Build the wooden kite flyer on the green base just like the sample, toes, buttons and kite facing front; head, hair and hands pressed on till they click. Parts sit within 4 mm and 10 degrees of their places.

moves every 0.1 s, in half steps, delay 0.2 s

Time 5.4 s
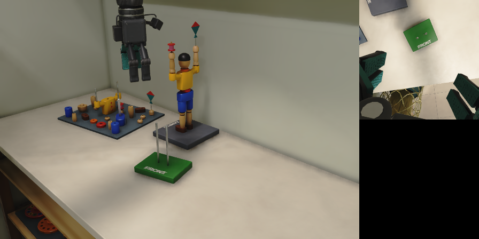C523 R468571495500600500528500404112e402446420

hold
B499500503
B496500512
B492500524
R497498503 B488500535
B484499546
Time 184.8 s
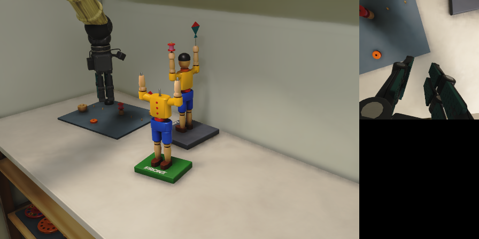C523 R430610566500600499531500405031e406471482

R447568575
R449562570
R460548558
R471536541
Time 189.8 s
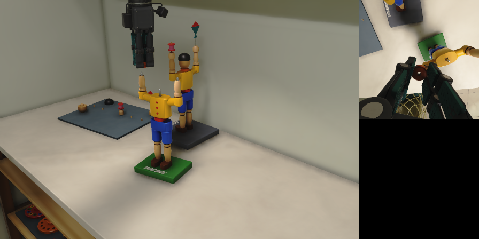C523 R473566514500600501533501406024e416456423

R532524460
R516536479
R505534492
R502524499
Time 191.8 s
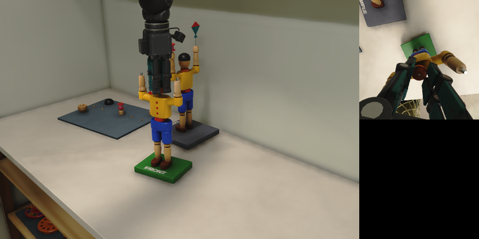C523 R483582502500600500533500405024e424462418

R498502501
hold
hold
R500500500500500500510
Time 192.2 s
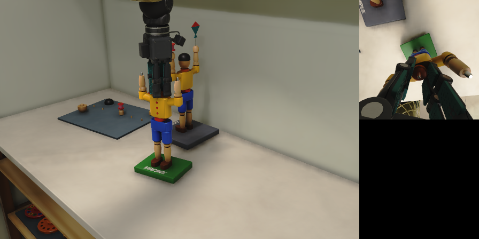C523 R483584502500600500533500405024e425463419

hold
hold
hold
hold
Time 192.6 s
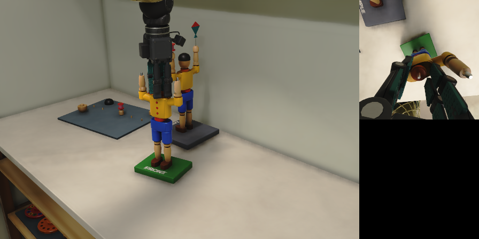C523 R483584502500600500533500405034e425463419

hold
R498476501
R498452501e489490481
R498432501
R495424504
R485436518
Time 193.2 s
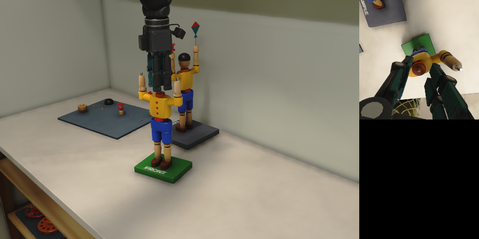C523 R483577502500600500533500405034e423461417

R473454536
R457480557e485490533
R446504572500500500503
R437524583
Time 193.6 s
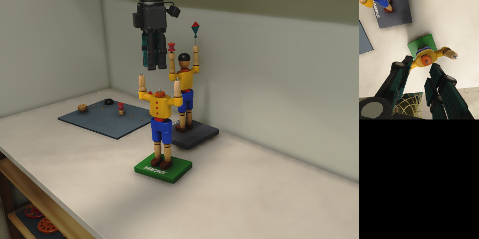C523 R479565508500600500533500405034e418457417

R431536590500502500500
R428544593e489506583
R429552591e493512584
R433556589e488514588
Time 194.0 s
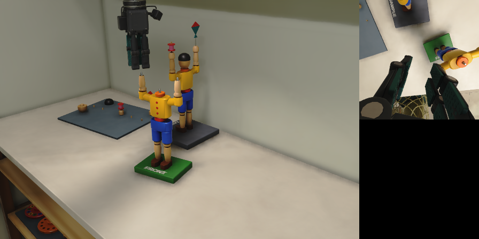C523 R465570527500600499532499405037e414456432

R431554590503502501500e485516591
R429554591503502501503e482520590
R429554591502502499500e481524591
R431556590e479528591
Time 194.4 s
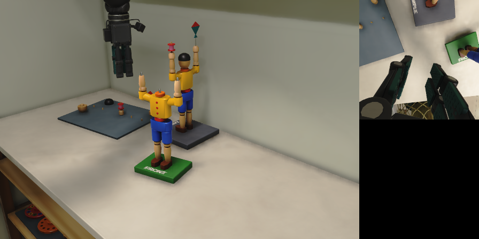C523 R450583547500600499531499405037e411459452

R432554592e477532592
R432554592e474536591
R431554590503502501500e471540588
R431556590e470544586
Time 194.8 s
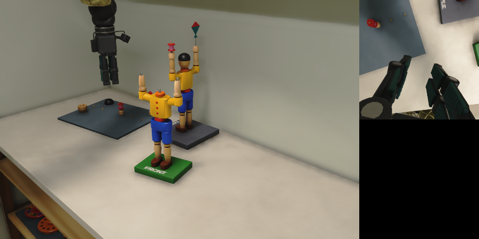C523 R434595567500600499531499405040e406465473

R432556592502502499503e468548587
R432554592
R432554592
R432554592
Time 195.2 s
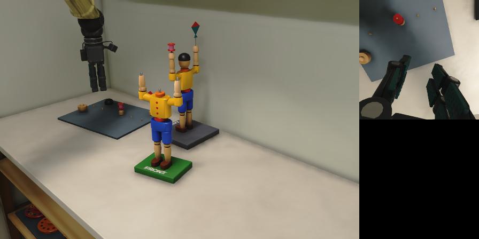C523 R419607587500600499529499404043e399474493

R433556589502502499500
R435554589
R438550585e468568563
R449542568502500499503
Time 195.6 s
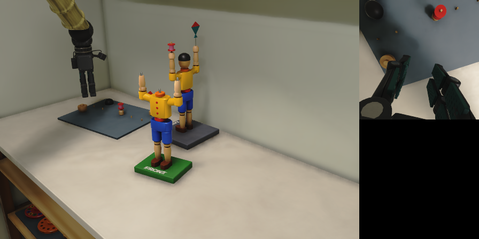C523 R404619607500600499528499404043e390488511

R463532550
R479524529
R490518512
R499514503
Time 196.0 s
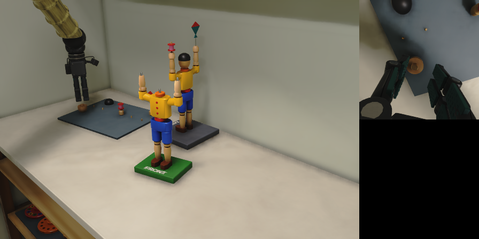C523 R394628621500600499528499404046e383501523

R501508502
hold
hold
hold
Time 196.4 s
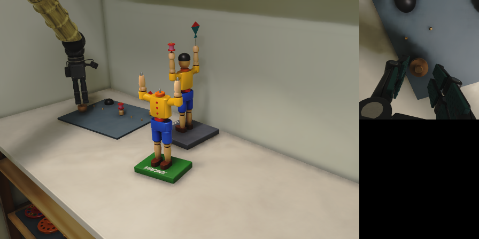C523 R394631622500600500528499404046e382503525

hold
hold
R502500499
hold
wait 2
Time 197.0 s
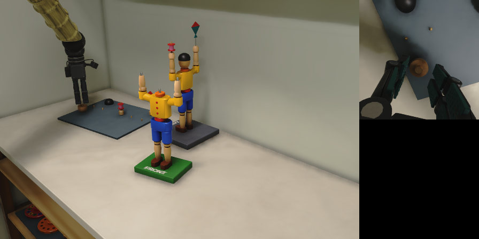C523 R394631622500600500528500404046e383503525

R497516499
R497532499
R497534499
R497528499
R499518498
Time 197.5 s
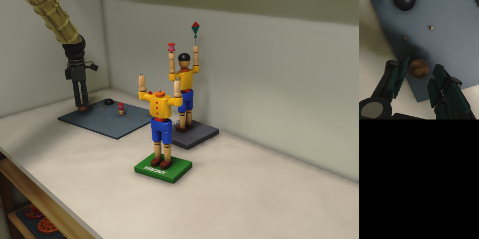C523 R394634622500600500528500404046e383505526

R500508500
hold
hold
hold
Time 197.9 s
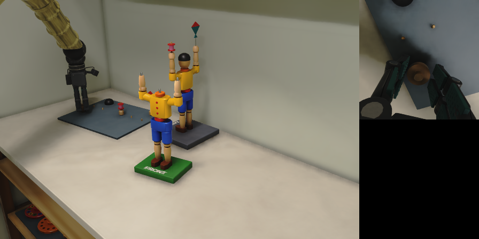C523 R394639622500600500528500404046e383508527

R500500500500500500483
hold
hold
hold
R499492498
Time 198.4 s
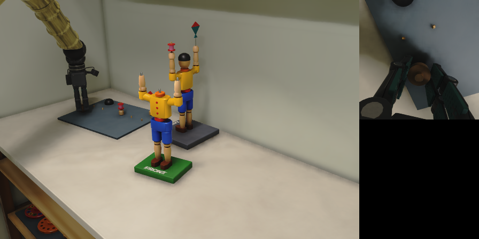C523 R394639622500600500528500404036e383508527

R500476500
R501456497500500500490
R505436492
R518424474e516444462
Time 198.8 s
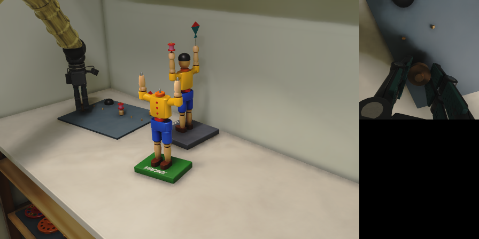C523 R394637622500600500528500404035e382506527

R536418452
R550424434
R557438423
R561446417
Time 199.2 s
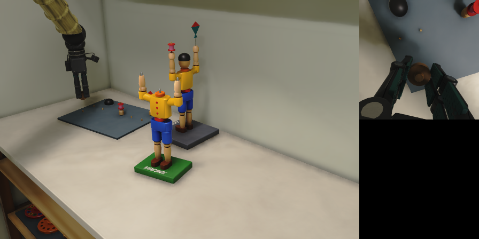C523 R398621616501600500528500404035e385494518

R566448415
R568448413e544448424
R566448413
R566448413
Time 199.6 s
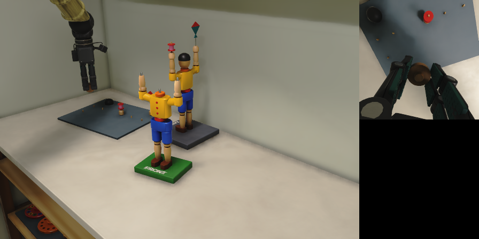C523 R411608598500600500528500404035e392479503

R566448413
R566448413
R566448413e534464415
R566448413
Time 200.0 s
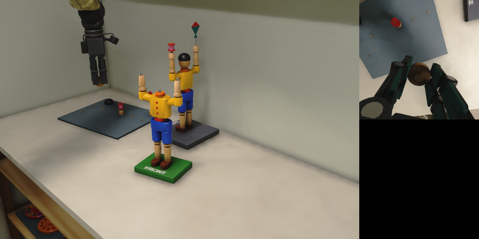C523 R426597579500600500528500404035e400468485

R566448413
R566448413
R566446413498500501500e524480410
R566448413e524484410
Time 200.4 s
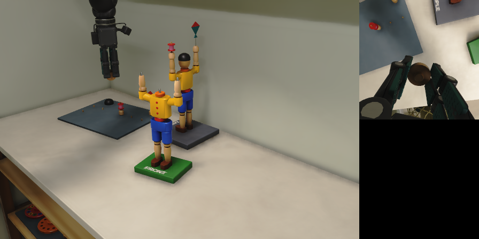C523 R440585559500600500528500404035e406461465

R568448413e519484414
R566448415e516486417
R564448414e512490419
R566448413e508492420
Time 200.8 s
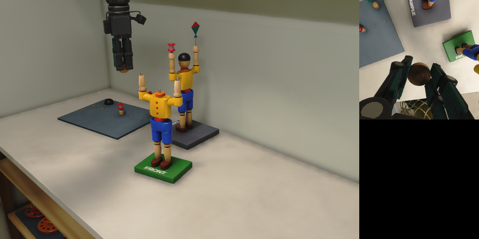C523 R454573540500600500528501404035e411456445

R568448413e509494422
R565456416e509500428
R562470421e510504436
R555496430e516510451
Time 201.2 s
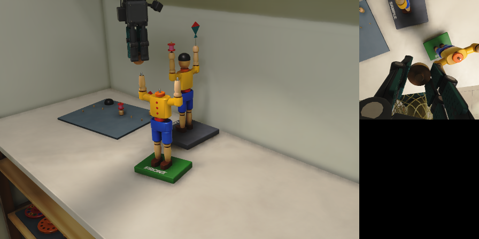C523 R469562521500600500528501404035e414455426

R547528442
R533548458
R518548478
R505538492
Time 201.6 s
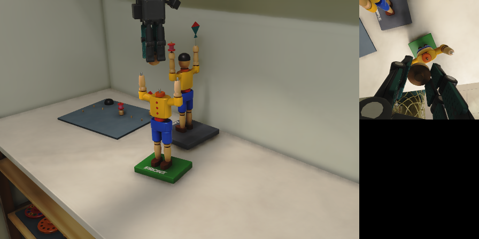C523 R480561505499600500528500404035e417457414

R499526498
R497518499
R498510501
hold
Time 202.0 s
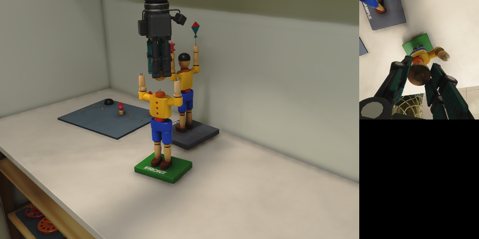C523 R483570502500600499528500404035e420459415

hold
hold
hold
R500500500
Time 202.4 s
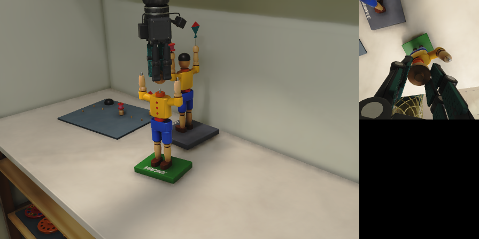C523 R483571502500600500528500404035e420459415

R498500501
hold
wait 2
R498504501
R498512501
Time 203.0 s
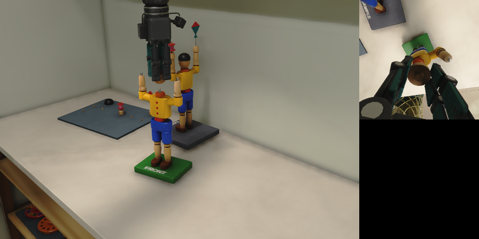C523 R483571502500600500528500404035e420459415

R498514501
R500512500e509506496
R500512500
R498512501
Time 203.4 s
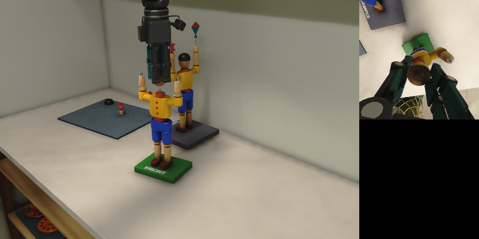C523 R483574502500600499528500404035e421460416

R498512501
R498512501
R498508501
hold
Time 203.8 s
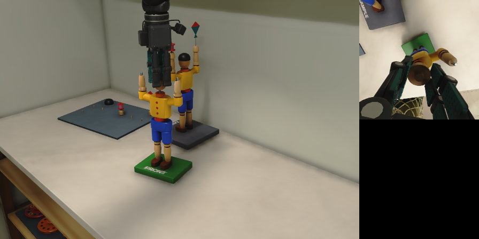C523 R483576502500600500528500404035e422461416

hold
hold
R497504499
R500510500
R500512500
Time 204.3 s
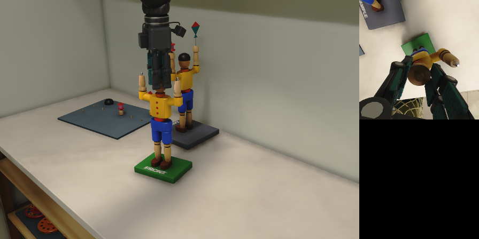C523 R483577502500600500528500404035e423461417

R500514500
hold
R500514500500500500500
hold
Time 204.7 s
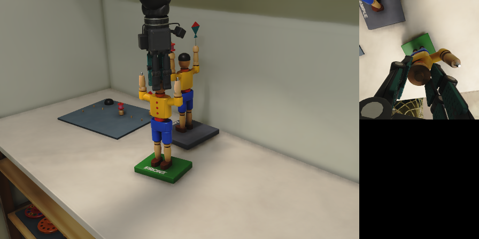C523 R483578502500600500528500404035e423461417

hold
R500502500
R500492500
R500488500
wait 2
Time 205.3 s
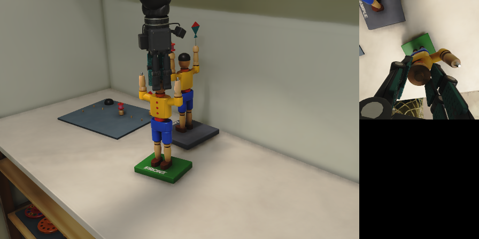C523 R483578502500600500528500404035e423461417

hold
hold
R500504500
R498508501
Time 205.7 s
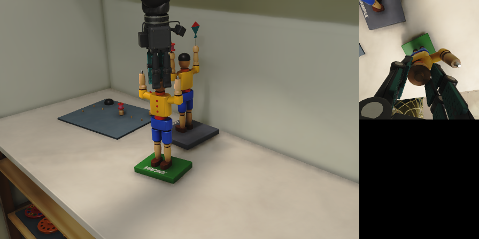C523 R483577502500600500528500404035e422461417

hold
R497500499500500500510
R499500498500500500509
hold
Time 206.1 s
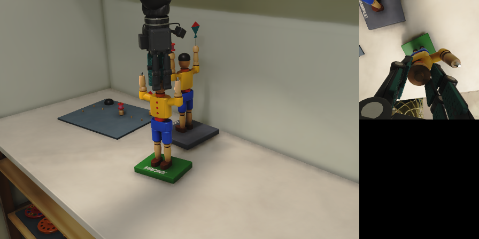C523 R483578502500600500528500404035e423461417

hold
hold
R498498501
hold
hold
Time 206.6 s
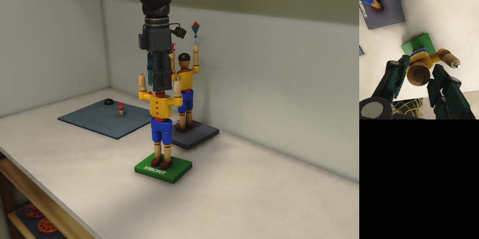C523 R483578502500600500528500404044e423461417

R498478501
R498454501e487492483
R497438503e485488482
R495434508e481486490
R488446526e481486507
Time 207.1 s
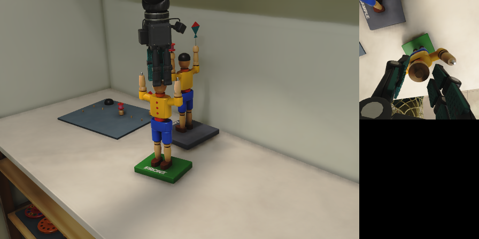C523 R483574502500600500528500404044e421460415

R478468544e487490528
R470498567e494496552
R463526582e498504569
R455542592e501508581
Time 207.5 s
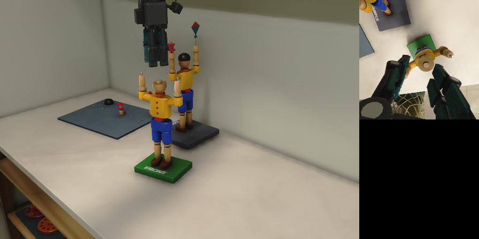C523 R480562508500600500528500404044e418457417

R453546597e499512588
R452548599502502499500e498516591
R452552599e498520591
R452552599e496524591
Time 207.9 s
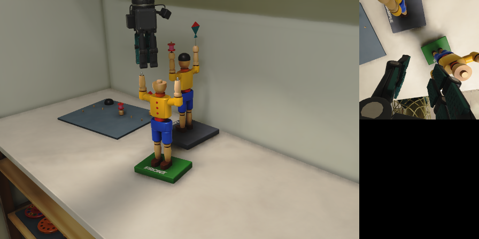C523 R471570527500600499528499404044e417458435

R452552599e494528592
R454552599e492530593
R454552599e490534592
R452552599e487540590
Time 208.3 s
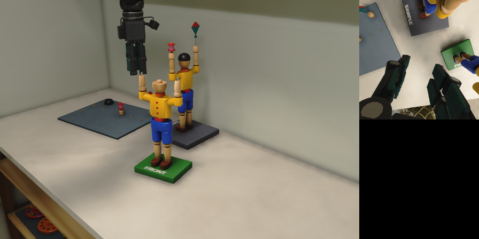C523 R461581549500600499527499404044e416464456

R454552599e484544589
R454552600e482546590
R453550601e482550588
R454552599502502499500e479554585
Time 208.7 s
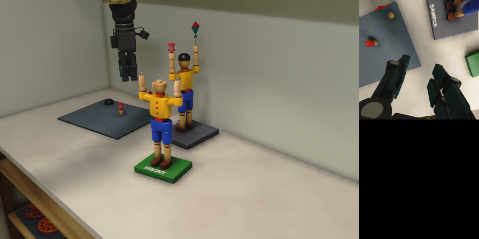C523 R451593571500600499527499404044e413472477

R454552599502502499503e476560584
R454552600e475564582
R453552601
R454552599
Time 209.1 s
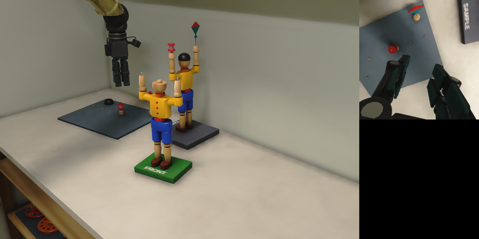C523 R440605594500600499527499404047e408485497

R454552599
R454552600
R454552600
R455550596
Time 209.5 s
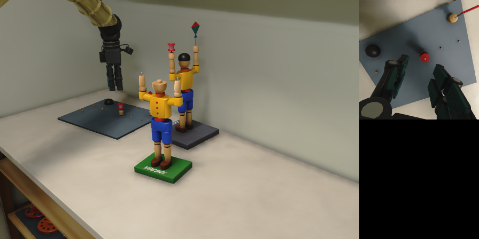C523 R430616616500600499527499404047e402501515

R459546590
R467538572
R477530552
R488522530
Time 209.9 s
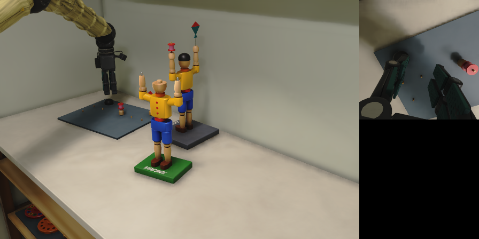C523 R420627637499600499527499404047e393524530

R495518515
R500512504
R500508500
hold
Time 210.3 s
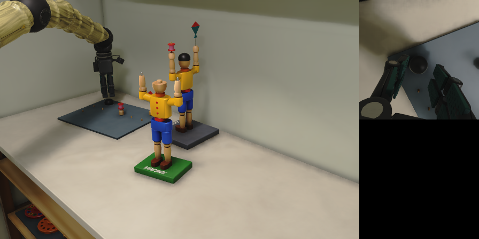C523 R417633645500600499527500404047e389536535

hold
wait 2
R502500499
hold
hold
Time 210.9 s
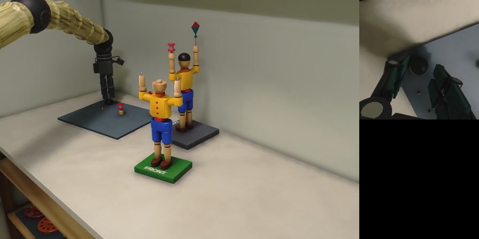C523 R417634645500600500527500404047e389536535

R499500498
hold
hold
R498516501
R498532501
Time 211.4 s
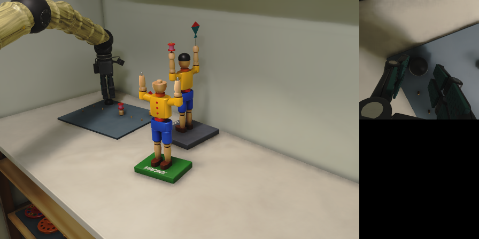C523 R417634644500600500527500404047e390536535

R498536501
R501526502
R498518501
R498508501
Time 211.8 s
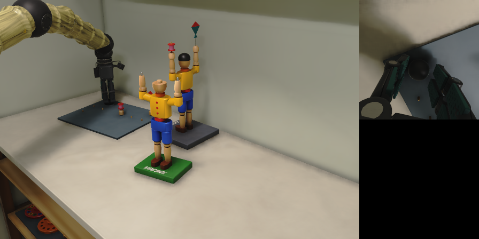C523 R417640645500600500527500404047e389539535

R500502500
hold
hold
hold
R498500501500502500483
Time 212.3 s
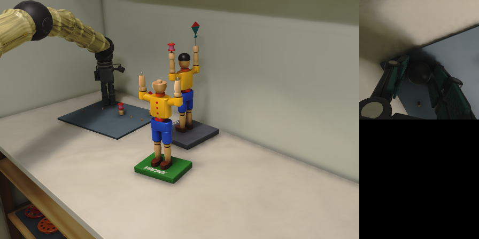C523 R417642645500600500527500404047e389541536

hold
hold
hold
hold
hold
